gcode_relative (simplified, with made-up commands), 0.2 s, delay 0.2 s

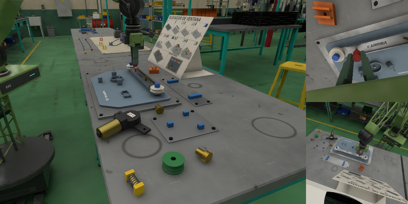R 863 -91 69, 0 0 -100, 43 -90 0, 20. Base. Camera 1014 -997 301, -7 90 -42, 100 7 -1

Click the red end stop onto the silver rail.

G91 G1 X-0.6 Y0.4 Z-3.8 A0.0 B0.0 C0.0 S0.0
